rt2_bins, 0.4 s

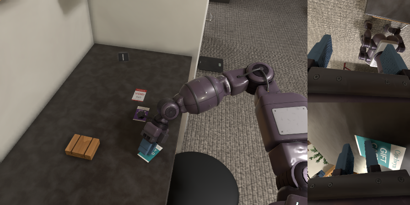R 648 -339 24, 33 56 -76, -38 -65 -65, 24. L 510 368 103, 0 0 -100, 0 -100 0, 94. Camera 528 200 770, 13 -72 -68, -98 -21 3

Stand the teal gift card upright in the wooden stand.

0 111 103 128 127 129 97 185 128 128 128 128 128 128 0
